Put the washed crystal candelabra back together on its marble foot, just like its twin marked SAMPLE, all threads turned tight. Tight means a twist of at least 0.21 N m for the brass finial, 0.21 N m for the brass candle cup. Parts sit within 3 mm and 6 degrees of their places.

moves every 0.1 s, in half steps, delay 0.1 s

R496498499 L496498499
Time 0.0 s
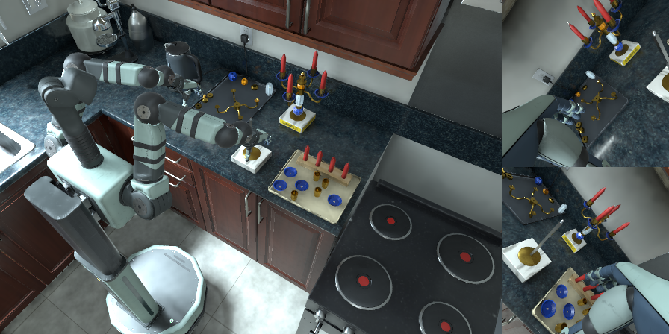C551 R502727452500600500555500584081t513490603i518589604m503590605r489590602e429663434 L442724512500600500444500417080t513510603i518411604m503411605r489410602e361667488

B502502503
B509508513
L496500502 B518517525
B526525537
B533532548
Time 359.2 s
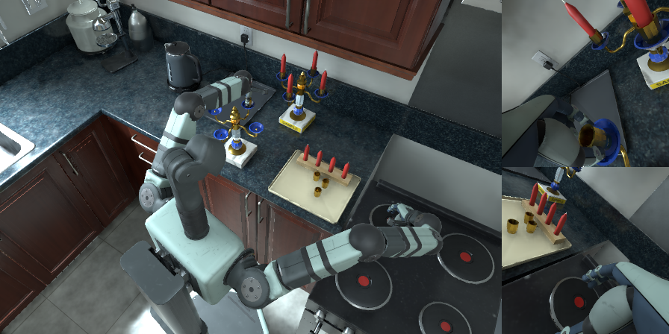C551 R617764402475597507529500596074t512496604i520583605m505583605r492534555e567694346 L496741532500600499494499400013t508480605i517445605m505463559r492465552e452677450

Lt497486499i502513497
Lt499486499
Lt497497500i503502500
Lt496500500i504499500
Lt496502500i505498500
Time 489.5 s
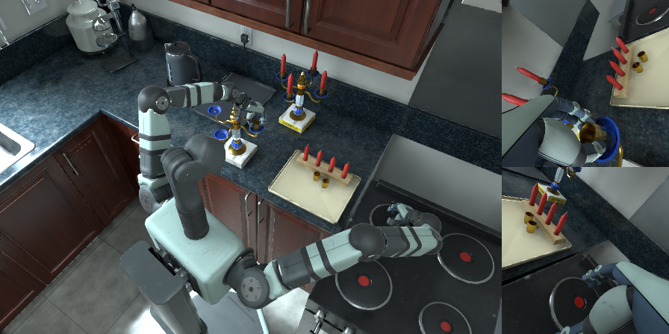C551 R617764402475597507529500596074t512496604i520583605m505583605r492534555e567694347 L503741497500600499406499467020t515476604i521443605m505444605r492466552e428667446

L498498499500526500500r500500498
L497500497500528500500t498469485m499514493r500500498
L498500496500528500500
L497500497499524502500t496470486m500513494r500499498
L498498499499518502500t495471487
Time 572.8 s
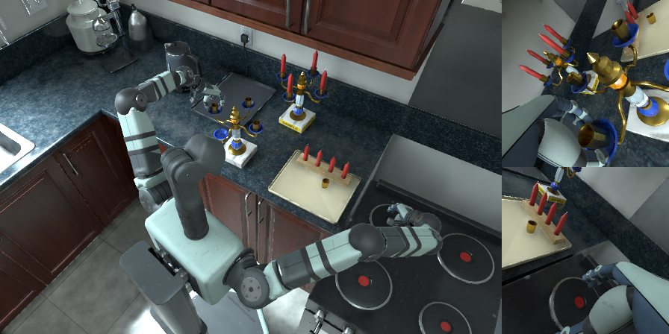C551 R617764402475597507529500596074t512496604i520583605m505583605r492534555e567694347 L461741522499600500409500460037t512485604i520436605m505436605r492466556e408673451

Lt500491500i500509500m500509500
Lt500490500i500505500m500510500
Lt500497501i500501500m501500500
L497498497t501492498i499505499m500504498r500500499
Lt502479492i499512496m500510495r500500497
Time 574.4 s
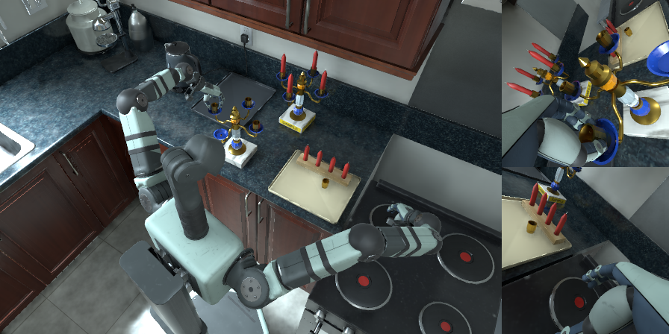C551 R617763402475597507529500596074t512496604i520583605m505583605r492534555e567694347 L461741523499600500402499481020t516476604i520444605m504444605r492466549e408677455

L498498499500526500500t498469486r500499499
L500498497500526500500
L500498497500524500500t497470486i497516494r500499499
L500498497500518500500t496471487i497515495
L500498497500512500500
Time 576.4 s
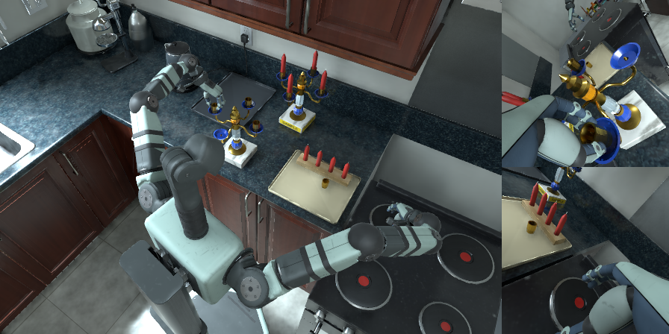C551 R617763402475597507529500596074t512496604i520583605m505583605r492534555e567694347 L461741523500600500406500533020t513477604i522444606m505444605r492464547e412689466

L499498494500510500500
L499498494500510500500i498515495
L501500496500514500500t497472488i498516494
L501498496500520500500
L501498496500520500500
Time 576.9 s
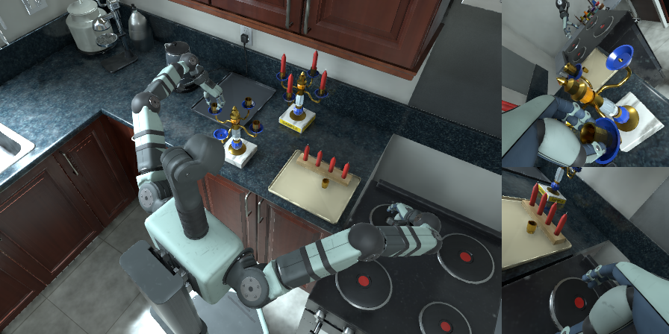C551 R617763402475597507529500596074t512496604i520583605m505583605r492534555e567694347 L461741523500600500409500541020t513477604i520444605m505445605r492464547e413691468

Lt497471487i498517494m500513494
L499498494502506501500t497470486
Lt496469486
L499498494500500500500m501513494
hold
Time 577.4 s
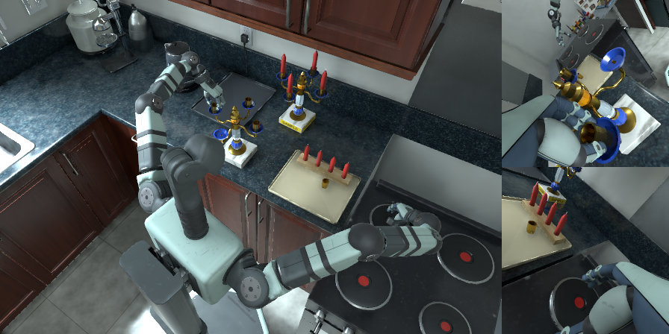C551 R617763402475597507529500596074t512496604i520583605m505583605r492534555e567694347 L461741524500600501413500549020t514477604i521444605m504445605r492464547e414693470

hold
L499498494
hold
Lt497471488i497516495
L499498494500498500500t497485496i498508498m500506498
L498498493500494500500t499500500i499500500m499500500
L498498493500494500500t500501500i500499500m500499500
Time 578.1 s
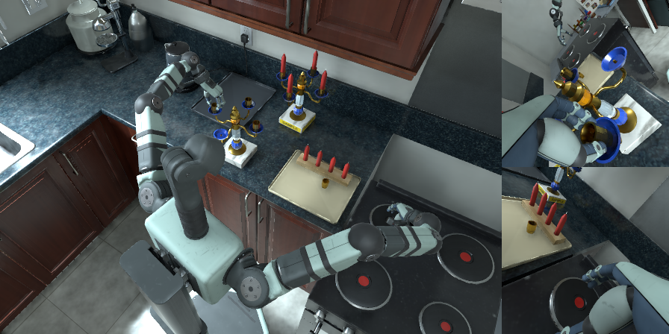C551 R617763402475597507529500596074t512496604i520583605m505583605r492534555e567694347 L461741524501600500412500547021t514478604i521444605m505445605r492464547e414693469

L499498494500496500500
Lt500500499i501499500m501499500
Lt500500499i500498500m500498500
Lt500504500i500495500m500494500r500500501
Lt499507500i499494500m500492500r500501504
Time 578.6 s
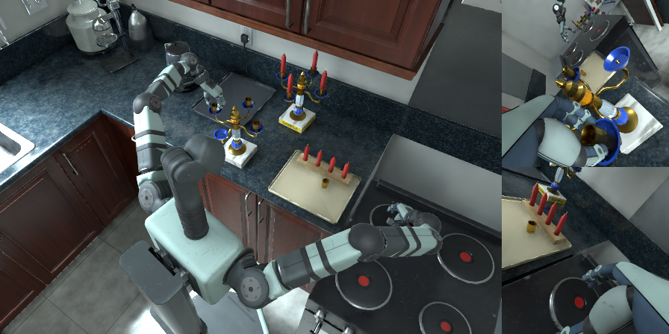C551 R617763402475597507529500596074t512496604i520583605m505583605r492534555e567694347 L461741523501600500410500544026t514480604i521442606m505442605r492464547e413692468

Lm501495500r500501504
Lt499503500r500501504
Lr500501504
Lt499499501r500501504
Lr500501503
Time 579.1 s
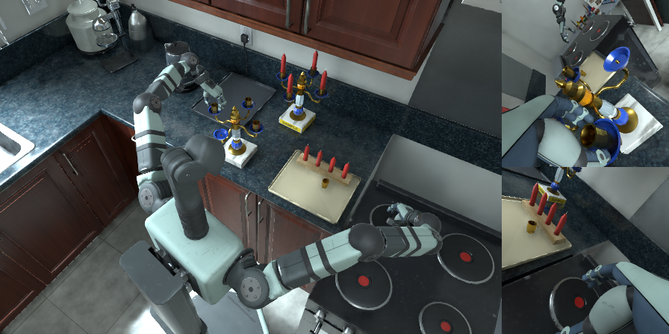C551 R617763402475597507529500596074t512496604i520583605m505583605r492534555e567694347 L461741523501600500410500544038t513487604i520436606m506436605r492465552e413692468

Lt500499500e504494498
hold
L498494496502500501500t500502500i500498500m500498500
L498484496t500504500i500497500m500496500
L503468497
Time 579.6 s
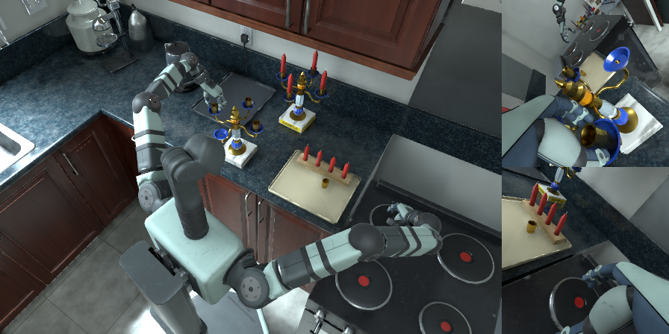C551 R617763402475597507529500596074t512496604i520583605m505583605r492534555e567694347 L461740523500600501410500544038t513486604i520435606m506435605r492466555e413691468

L515452497
L536444494500498500500
L566448489500494500500
L587454489500492500500e562494500
L595458488500492500500e572498500
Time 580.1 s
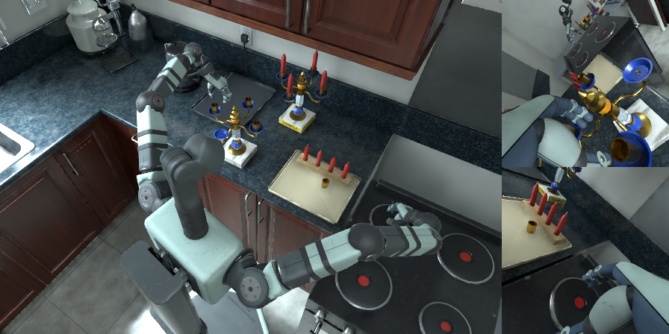C551 R617763402475597507529500596074t512496604i520583605m505583605r492534555e567694347 L469729523500600501409500542044t513489605i520433606m506432605r492466555e418689467

L595464482500492500500e574502498
L590478478500492500500e565502496
L584492473501492498500e553502495
L579506467501492498500e539498493
L577522460500492500500
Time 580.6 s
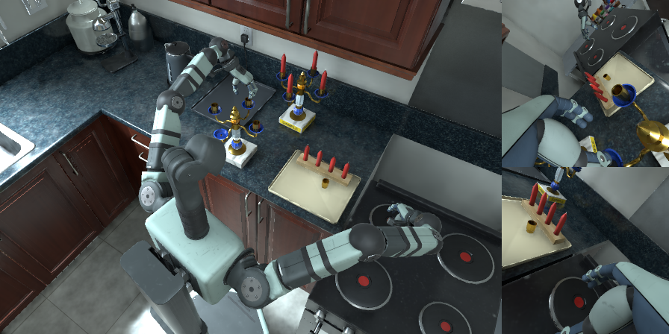C551 R617764402475597507529500596074t512496604i520583605m505583605r492534555e567694347 L494722518500600500406500535044t513489605i520433606m506432605r492466555e434687466

L575536453500492500500
L570548449501492498500
L567554447501492498500
L567558447500492500500
L568558445498492499500
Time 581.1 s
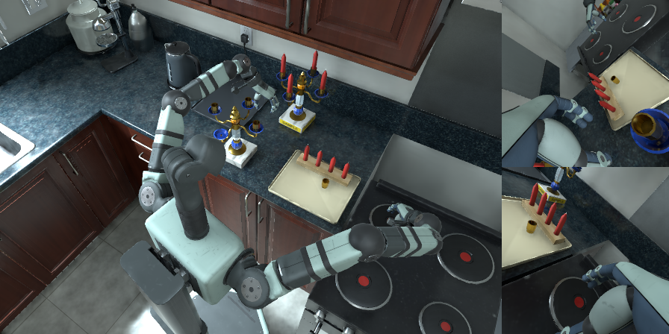C551 R617764402475597507529500596074t512496604i520583605m505583605r492534555e567694347 L514732506500600501404499528044t513489605i520433606m506432605r492466555e439685464

L571558445500492497500
L567558447501492498500
L567558447500494500500
L567556447500492500500
L568558445500492500500
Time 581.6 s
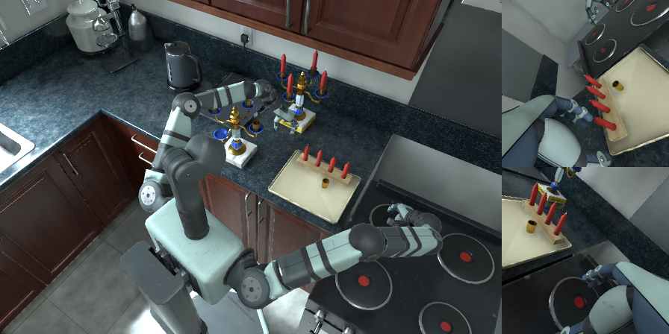C551 R617764402475597507529500596074t512496604i520583605m505583605r492534555e567694347 L533748492499600500402499522044t513489605i520433606m506432605r492466555e448688463

L568556445501492498500
L568558445501492498500
L567556447500492497500
L568558445498492499500
L567556447500492500500
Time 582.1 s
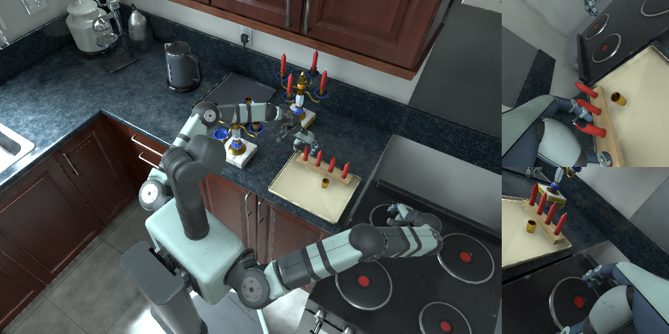C551 R617764402475597507529500596074t512496604i520583605m505583605r492534555e567694347 L552763478499600500401499514044t513489605i520433606m506432605r492466555e463695459

L566556448501494498500
L561550451501494498500
L550542458500494500500
L531528471
L516516484500498497500
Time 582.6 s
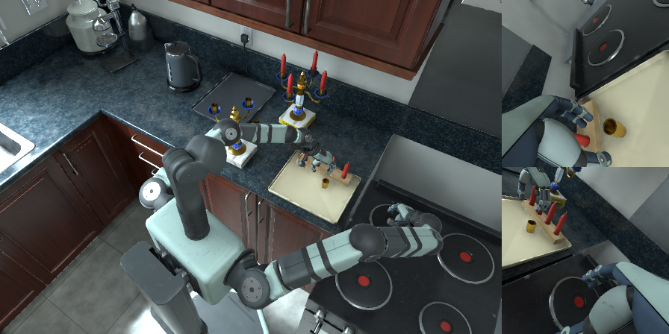C551 R617764402475597507529500596074t512496604i520583605m505583605r492534555e567693347 L570778465499600500400499508044t513489605i520433606m506432605r492466555e479707451

L504504495
L497500497
hold
hold
hold
